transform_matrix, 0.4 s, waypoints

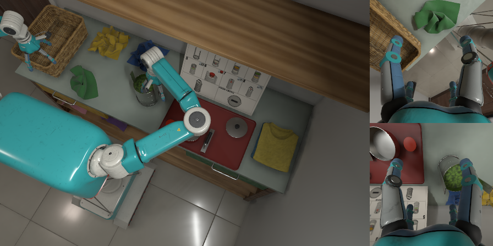R 435 -236 238, 1 0 -100, 71 70 1, 126, tips 0 -73 123, 73 0 123, 0 73 123, -73 0 123. L 339 298 275, -1 0 -100, 0 -100 0, 126, tips 0 73 123, 73 0 123, 0 -73 123, -73 0 123. Base. Camera -44 -583 1330, 31 14 -94, 40 -92 0
right matrix: -0.700 0.714 0.005 0.435 0.714 0.700 0.004 -0.236 -0.001 0.007 -1.000 0.238; gripper: 0.126; thumb: 0.000 -0.073 0.123; index: 0.073 0.000 0.123; middle: 0.000 0.073 0.123; ring: -0.073 0.000 0.123
left matrix: 1.000 0.003 -0.006 0.339 0.003 -1.000 -0.004 0.298 -0.006 0.004 -1.000 0.275; gripper: 0.126; thumb: 0.000 0.073 0.123; index: 0.073 0.000 0.123; middle: 0.000 -0.073 0.123; ring: -0.073 0.000 0.123
base: 0.000 0.000 0.000

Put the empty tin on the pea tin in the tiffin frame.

right matrix: -0.700 0.715 0.007 0.379 0.714 0.700 -0.006 -0.380 -0.009 0.001 -1.000 0.193; ring: -0.073 0.000 0.124
left matrix: 1.000 0.003 -0.007 0.339 0.003 -1.000 -0.004 0.298 -0.007 0.004 -1.000 0.275
